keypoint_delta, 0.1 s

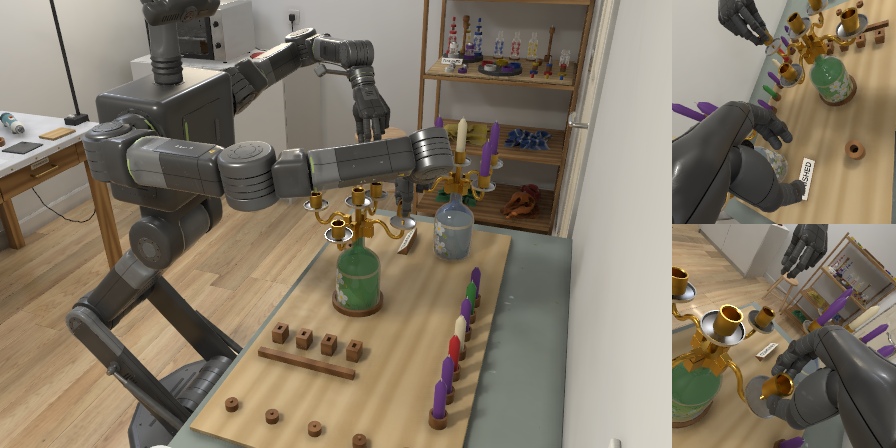R 129 529 1050, -5 98 21, 2 -21 98, 20, tips 15 27 124, 24 61 125, 6 62 125, -10 43 56, -22 41 51. L 66 515 1370, 0 100 0, -32 0 95, 45, tips 15 -16 124, 24 -76 125, 6 -77 125, -10 -40 66, -22 -39 59. Base. Camera 1571, -1 48 88, 100 2 0

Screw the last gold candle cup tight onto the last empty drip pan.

R500501501501497512500503484t501516496i499493498m499494498r500500500l501499500 L500500500502500496499500505t500500500i500500500m500500500r500500499l501500500 B500500500
